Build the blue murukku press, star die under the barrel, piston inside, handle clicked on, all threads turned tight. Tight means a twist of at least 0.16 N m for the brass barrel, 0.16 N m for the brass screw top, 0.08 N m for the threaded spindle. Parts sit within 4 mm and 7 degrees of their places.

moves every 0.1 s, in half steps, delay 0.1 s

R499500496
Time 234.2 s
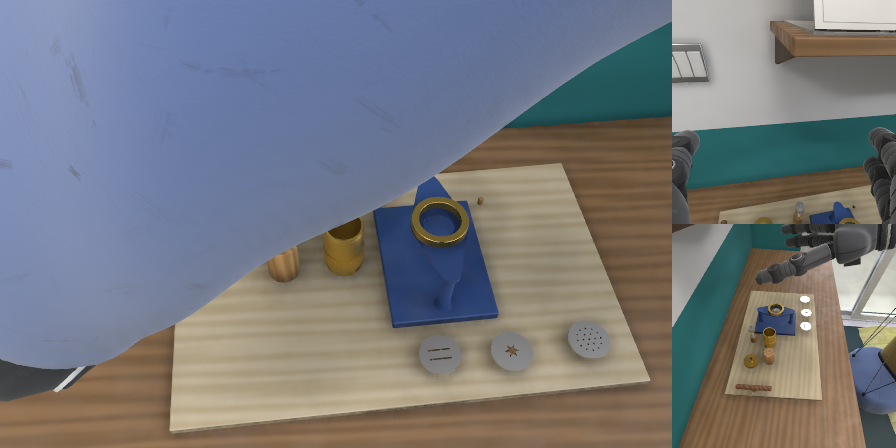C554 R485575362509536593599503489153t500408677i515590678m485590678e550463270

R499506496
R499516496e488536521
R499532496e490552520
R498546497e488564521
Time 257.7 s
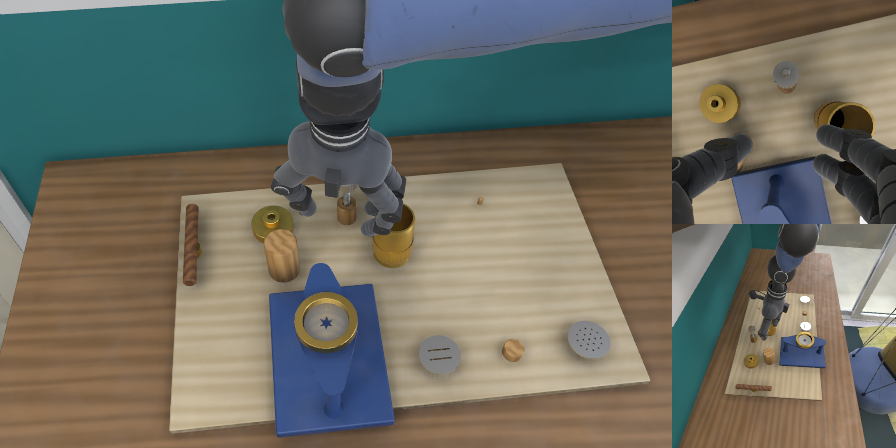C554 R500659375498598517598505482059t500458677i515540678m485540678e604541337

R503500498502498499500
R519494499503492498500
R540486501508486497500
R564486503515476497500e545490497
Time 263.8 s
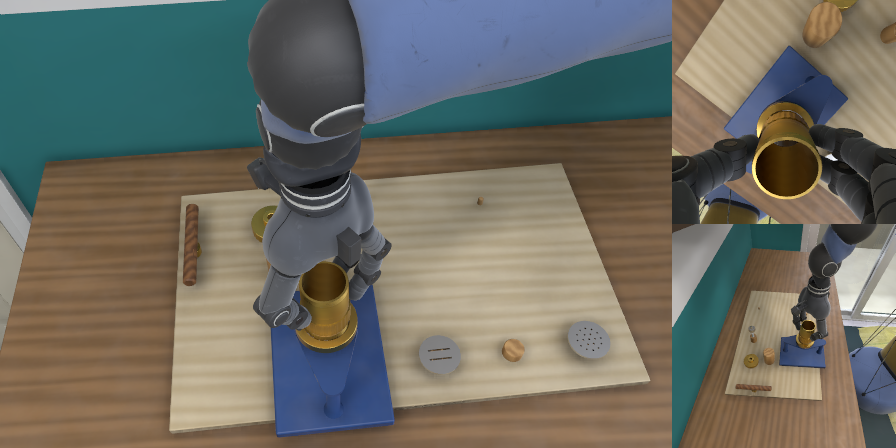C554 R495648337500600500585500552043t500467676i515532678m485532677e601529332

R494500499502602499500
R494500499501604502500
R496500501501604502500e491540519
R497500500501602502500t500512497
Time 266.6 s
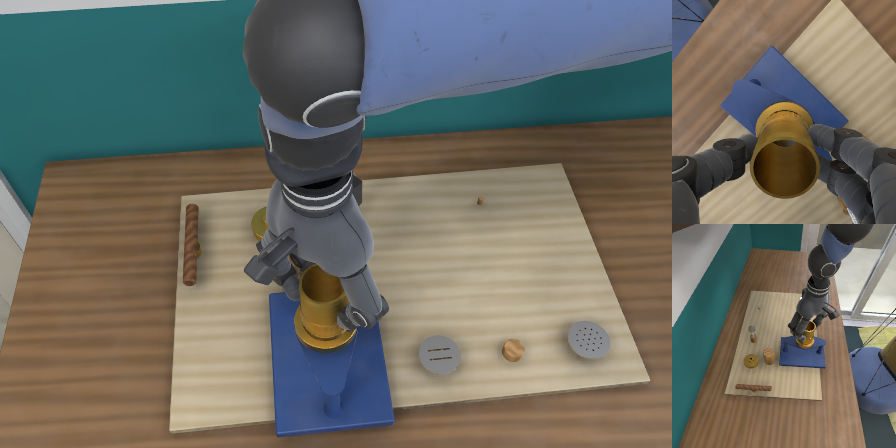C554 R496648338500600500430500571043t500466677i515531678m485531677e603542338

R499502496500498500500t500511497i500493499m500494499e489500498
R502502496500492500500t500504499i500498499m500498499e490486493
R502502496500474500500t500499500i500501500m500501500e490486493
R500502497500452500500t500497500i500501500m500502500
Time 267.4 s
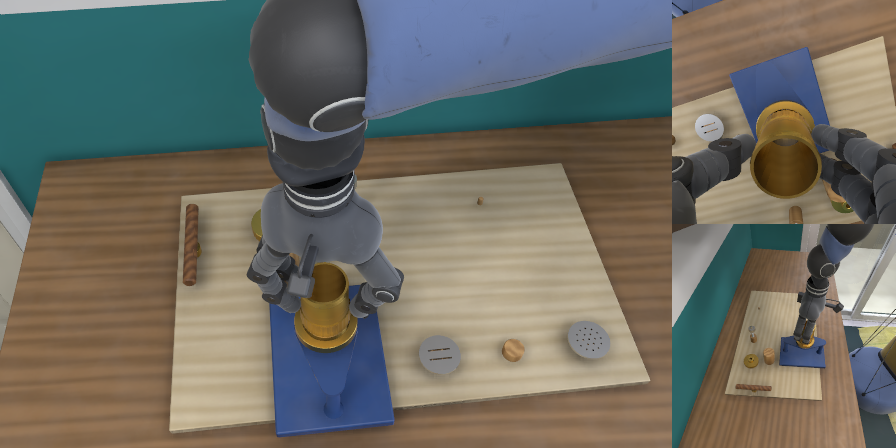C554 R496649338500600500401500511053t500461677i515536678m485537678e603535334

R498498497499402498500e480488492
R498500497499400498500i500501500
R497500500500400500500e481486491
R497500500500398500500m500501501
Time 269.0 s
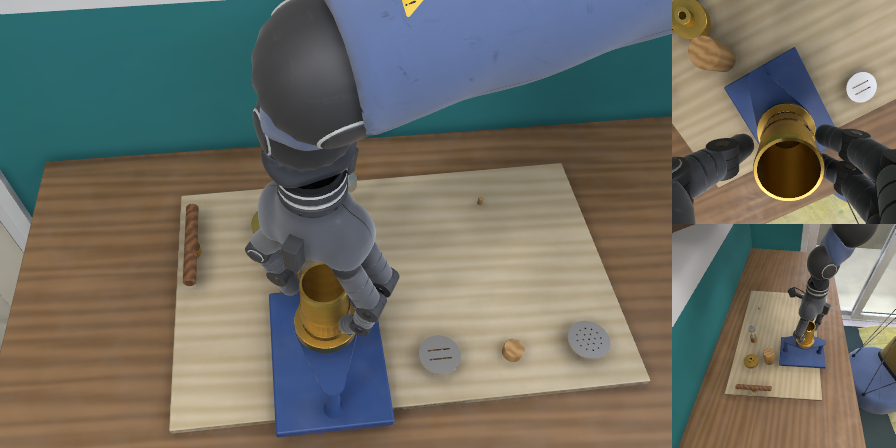C554 R494648338500600500596500473056t500460677i515539678m485539678e594511318

R499500496497398500500e468486483
R499500496500398500500
R499500496500396500500
R500500497500396500500e466486480
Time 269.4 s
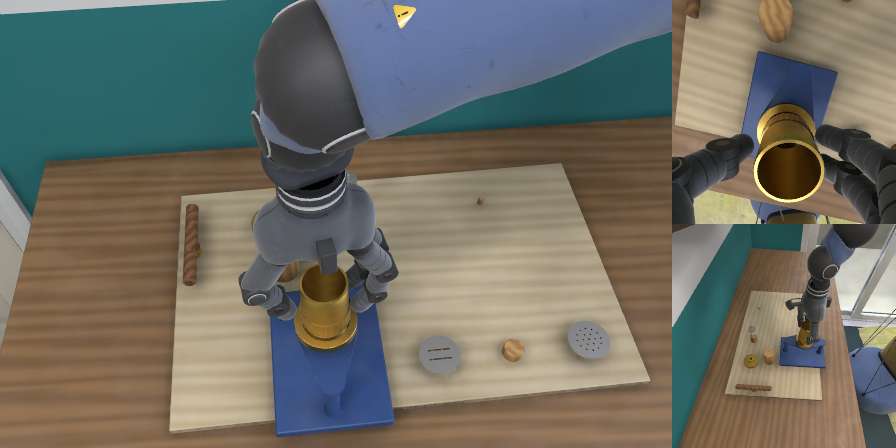C554 R494649338500600500593499537057t500460677i515539678m485539678e591506314

R502500496498396501500
R502498496498396501500
R502500496500402500500t500505500i500495500m500494500e474504494
R500500497500416500500e490528524
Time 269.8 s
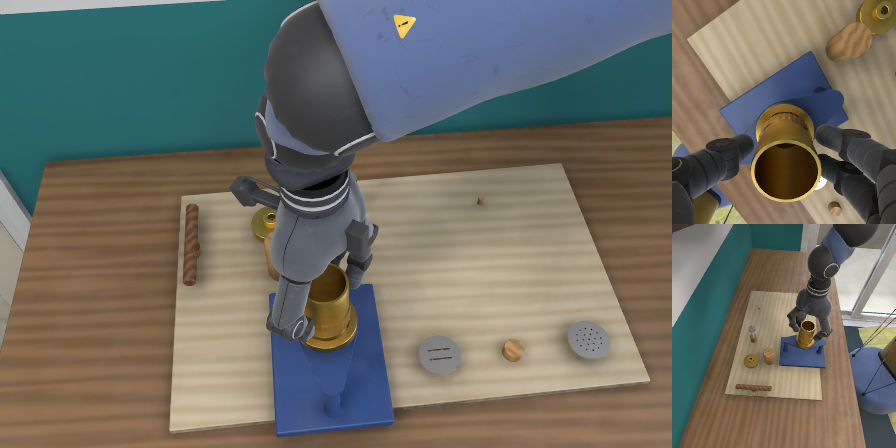C554 R495648337500600500534500594055t500461677i515538678m485538678e587499306

R500500497499436498500t500505500i500495500m500494500e506546545
R502502499500458500500t500506500i500495500m500494500e505548548
R499502496500488500500t500501500i500495500m500494500e497542537
R499500496500524500500i500495500m500499499e487526519
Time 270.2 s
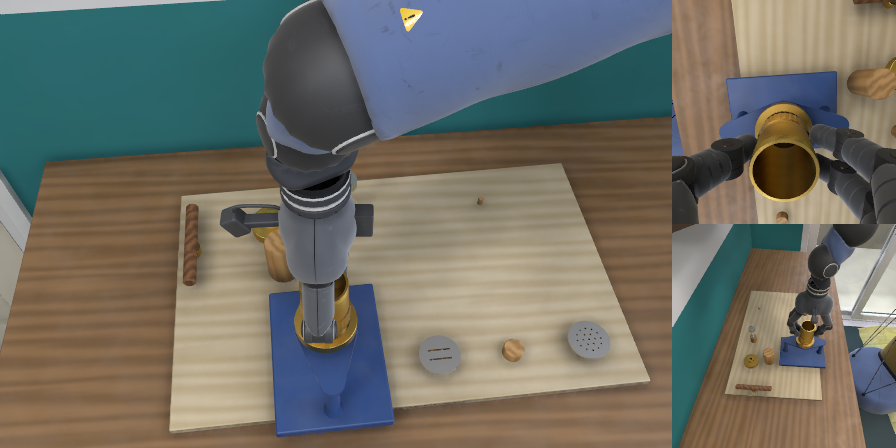C554 R495648338500600500503500600045t500464677i515532678m485532679e592504312

R498502497500556500500t500504499i500499500m500497499
R496500495502582499500t500510498i500496499m500493498
R498502497502596499500t500514496i500492497m500488497
R498500497500602500500t500514496i500490497m500487497e497544537
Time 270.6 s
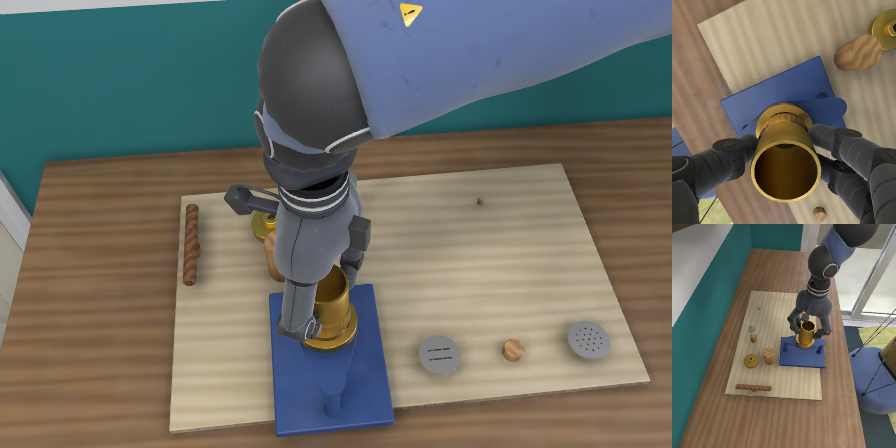C554 R495648338500600500553500585043t500467677i515531678m485533678e593508316

R498500497501602502500i500490497m500486496
R498500497502602499500m500486497
R498500497502602499500
R498500497501602502500e496546532
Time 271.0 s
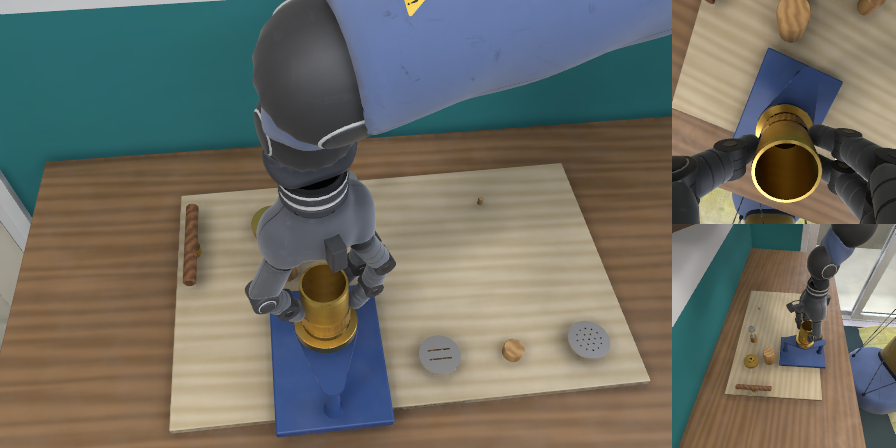C554 R495649338501600500597500526043t500467676i515531678m485533678e596515322

R498500497501600502500
R498500497500602500500
R496500498502602499500e491546529
R496500498502602499500
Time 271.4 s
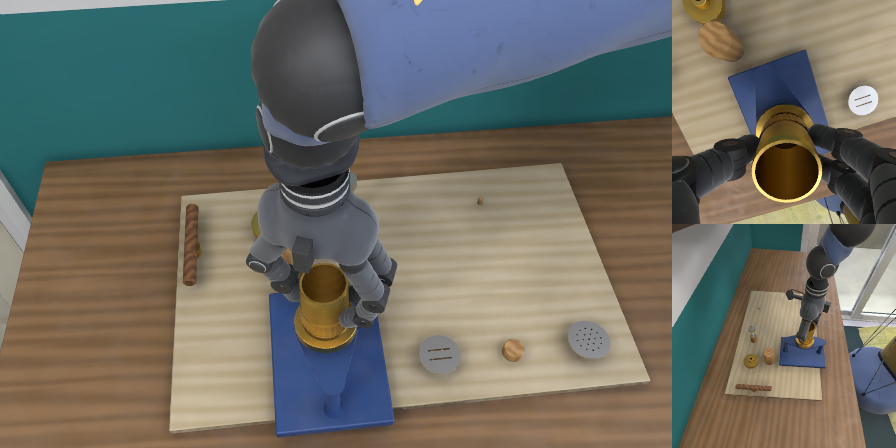C554 R495649338500600500588500453043t500467676i515532678m485533678e598521326

R496500498503600500500e493542525
R496500498501600502500
R496500498501600502500e492540523
R496500498503602500500
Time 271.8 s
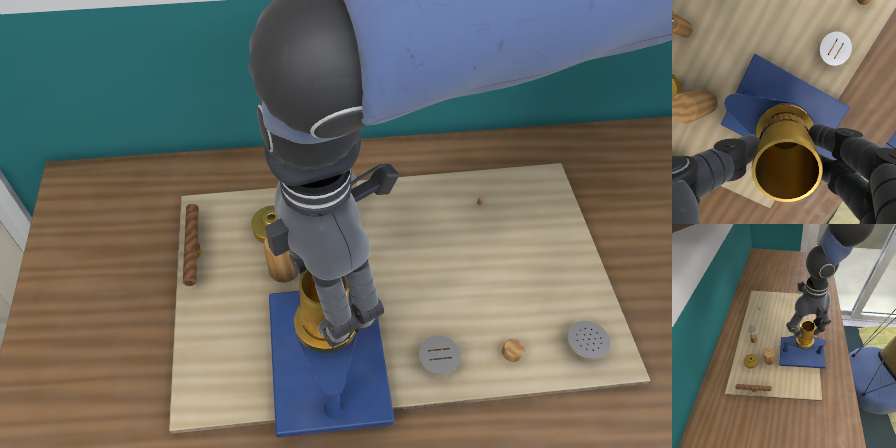C554 R496649338500600499534499406043t500468676i515532678m485533679e600528330

R496500498503602500500
R496500498503602500500e494542522
R496500498501602502500
R496500498503602500500e490536517
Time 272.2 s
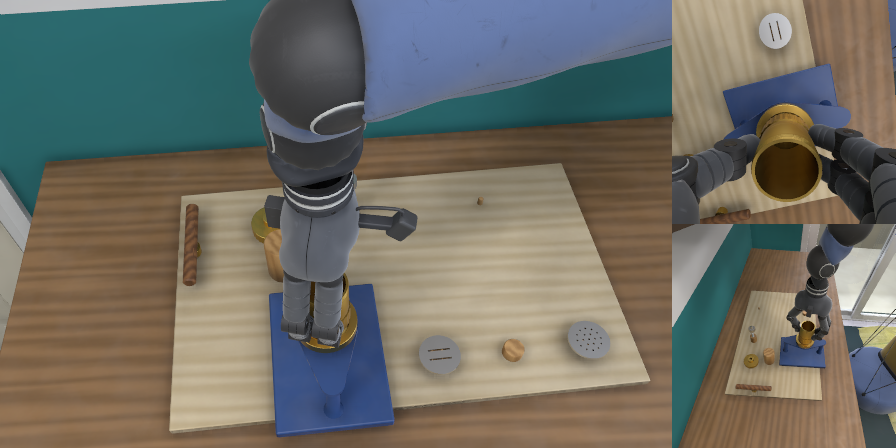C554 R496649338500600500461500408043t500467676i515532678m485532679e602534334

R497500500502602499500
R497500500502602499500e489534515
R497500500503600500500
R499500498503600500500
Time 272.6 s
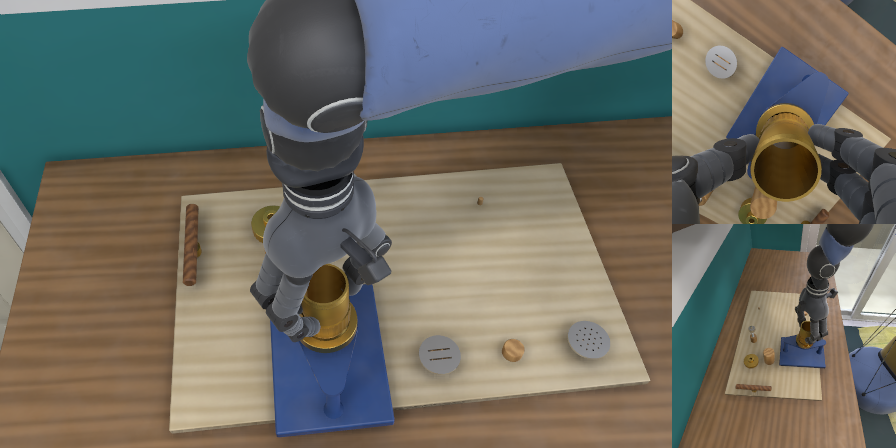C554 R496649338500600500409500458043t500467677i515531678m485532678e603539336

R500500500502598499500e491532514
R500500500500596500500
R499500498502596499500e490524510
R500500500502594499500e486498498
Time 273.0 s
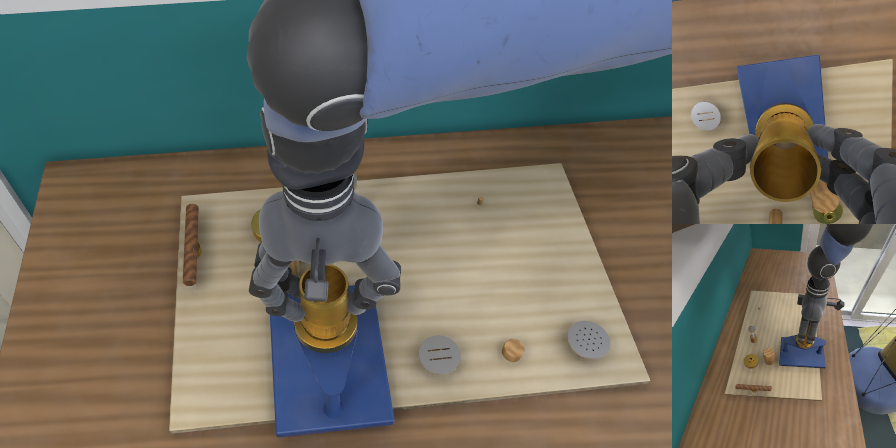C554 R496649337500600500404500527043t500467677i515531678m485532678e603543338

R502500499502592499500e485494496
R502498499502574499500
R502500499500540500500
hold
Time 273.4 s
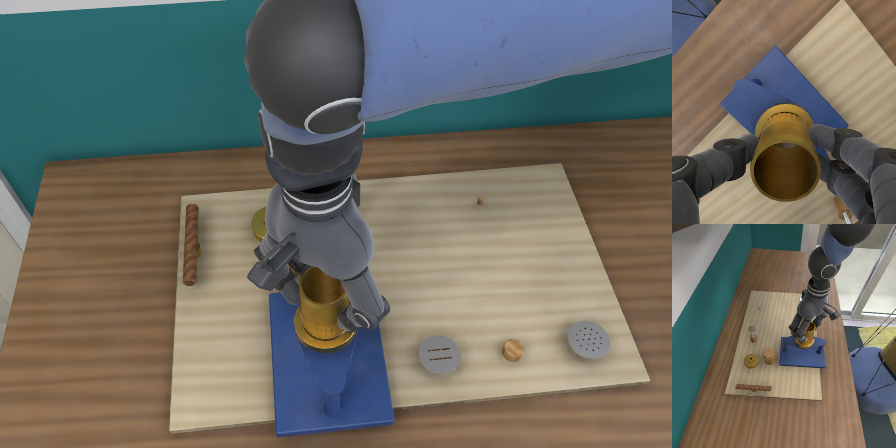C554 R495649337500600500429500571043t500467677i515531678m485532678e603542338

hold
R500500497500500500500
hold
R500500497
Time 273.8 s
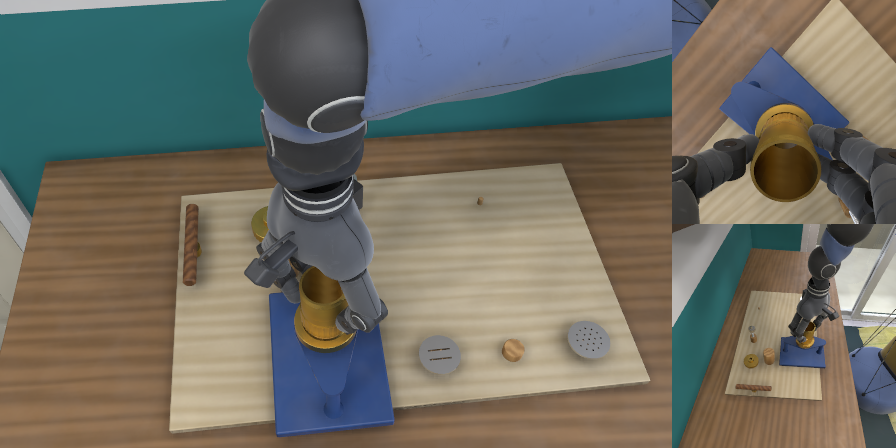C554 R495649337499600500430500571043t500467676i515531678m485532678e604542338

hold
R500500497500500500500
hold
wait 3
R500500497502496499500t500506498i500495499m500493498e484502499
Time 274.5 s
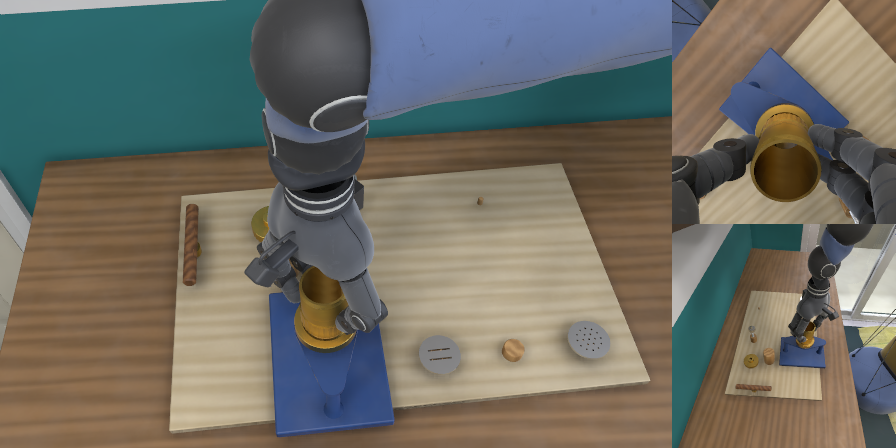C554 R495649337499600500430500572043t500467676i515531678m485532678e604542338

R502498499500490497500t500501500i500499500m500499500e482492496
R502498499500472497500t500499500i500502500m500502500
R503500500500450500500t500497500i500503500m500503500e488494497
R502500499500426500500t500496500i500503500m500504500
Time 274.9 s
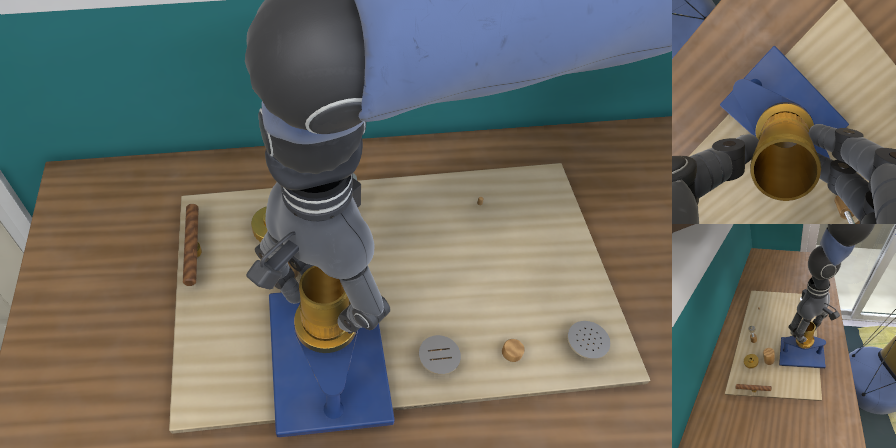C554 R496649337500600500421500562046t500465677i515533678m485534679e603538336

R500500500500412500500t500495500i500505500m500506500
R498500497499404498500i500505500m500504500e481490494
R499500498499402498500t500498500i500503500
R496498498500402500500e481486491
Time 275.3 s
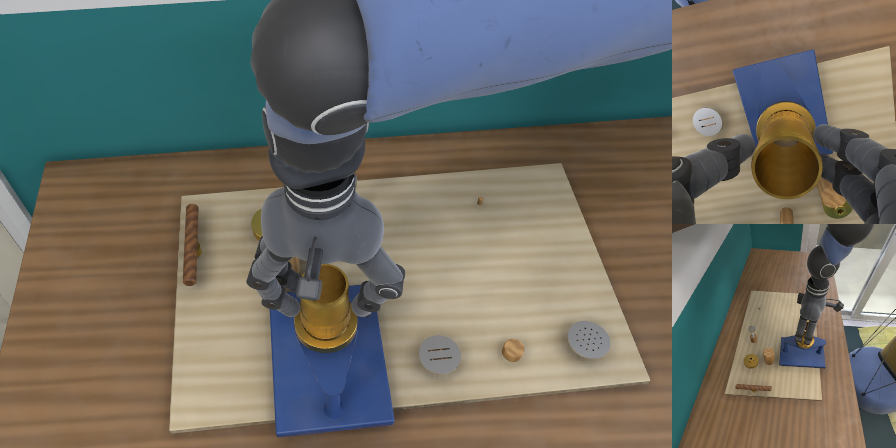C554 R496649338500600500400500501056t500460677i515539678m485539679e602533334

R497502500500402500500
R497500500500398500500e480486490
R499500498499398498500
R498500497497398500500e477486489
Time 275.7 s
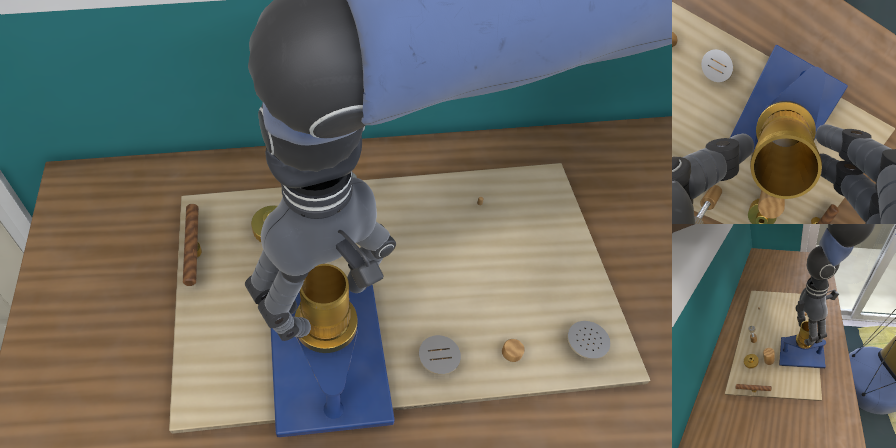C554 R496649338500600500419500441057t500460677i515539678m485539679e601529331

R498500497498398501500
R496498498500398500500
R496500495500398500500e473486487
R496500495500398500500
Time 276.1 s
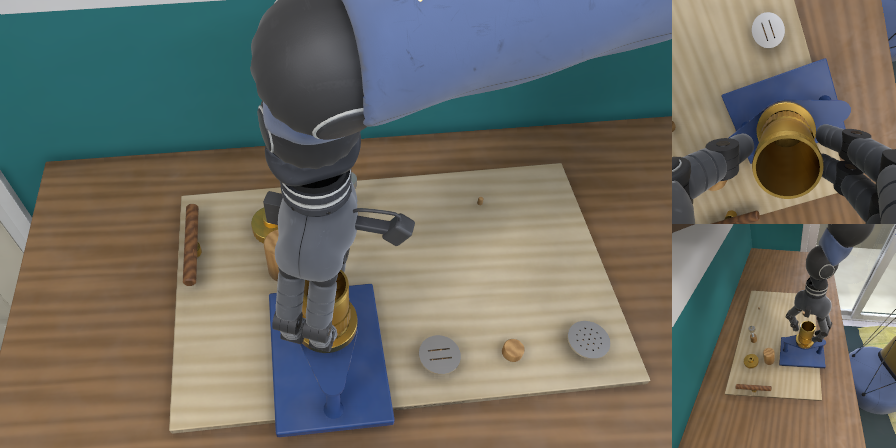C554 R495649338500600500489500401057t500460677i515539678m485539679e598522327

R498500497500398500500e475484486
R498500497500398500500
R496500495498398501500e472486485
R499500496498398501500
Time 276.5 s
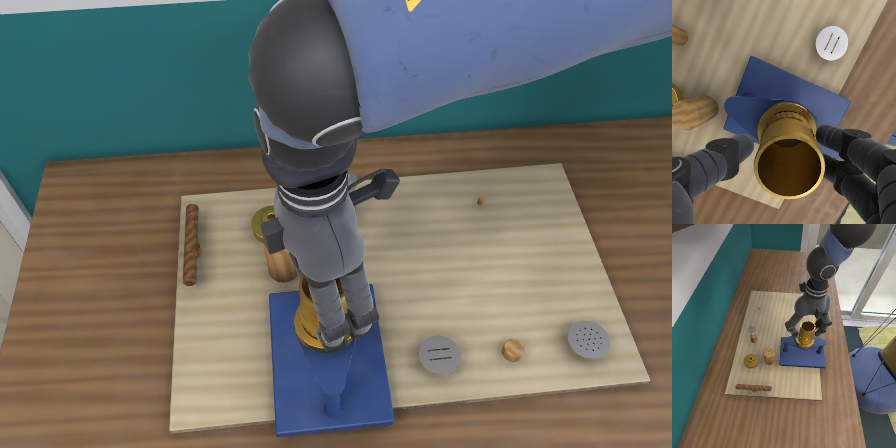C554 R495649338500600500560500420057t500460677i515539678m485539679e596515322

R499500496500398500500
R499500496500398500500e468484483
R496500495500400500500
R499500496500400500500
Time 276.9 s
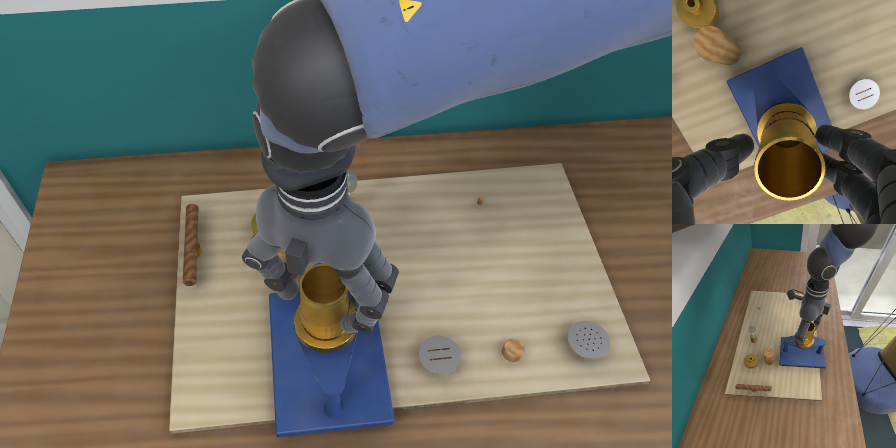C554 R494649338500600500598500482057t500460677i515539678m485539679e593509316

R501500494500398500500e467488482
R502500496497396500500
R499498496497396500500e465486479
R499500496500396500500
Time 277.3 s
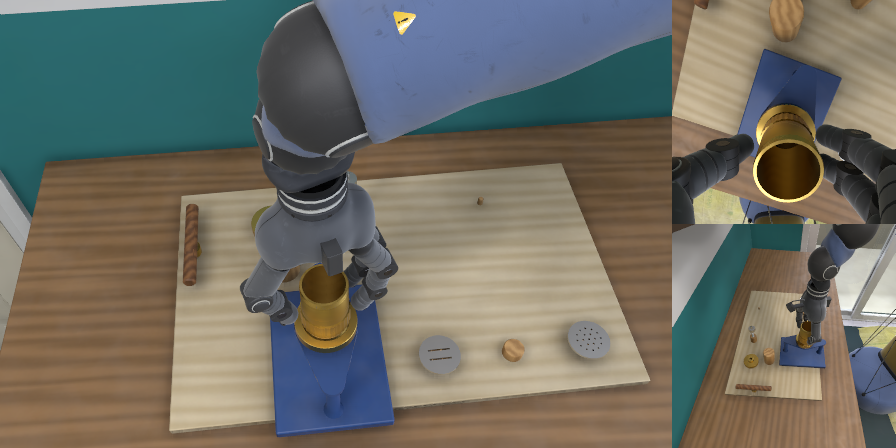C554 R495649338500600500584500554057t500460677i515539678m485539679e589503310

R500500497500394500500
R502500496500404500500t500505500i500495500m500494499e476504498
R500500497498416501500e497528527
R503500498498436501500t500505500i500495500m500494500e507546547
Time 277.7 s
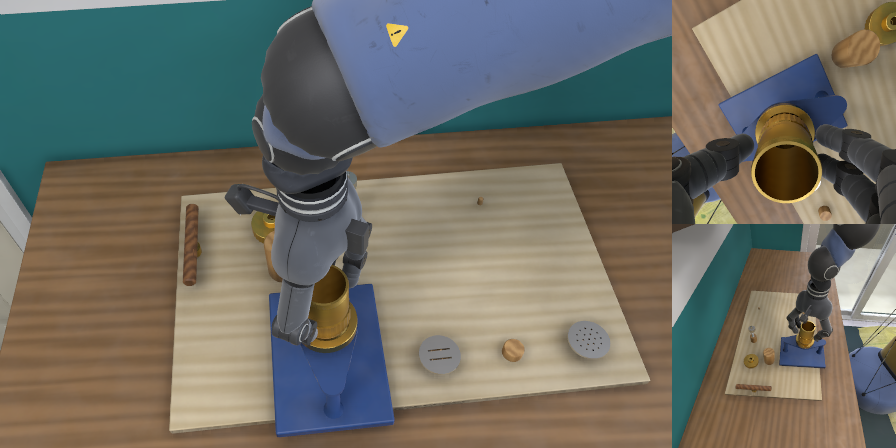C554 R495649337500600500527500596052t500462677i515537678m485536678e587500307

R502502499500458500500t500505500i500495500m500500501e502542540
R499500496500488500500t500501500i500495500m500501500
R496500495500522500500i500495500
R498500497502558499500t500502499i500499500m500498499
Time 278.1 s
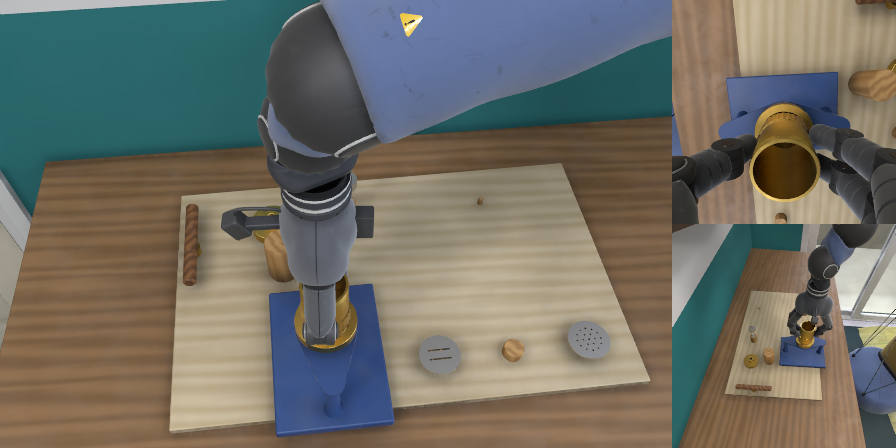C554 R495649337500600500505500600046t500465677i515532678m485534678e591504311

R499502498502586499500t500507498i500497499m500494499
R498502497500600500500t500512497i500494498m500490498
R498502497500606500500t500514496i500491497m500488497e496548540
R498500497502606499500i500491498m500489498
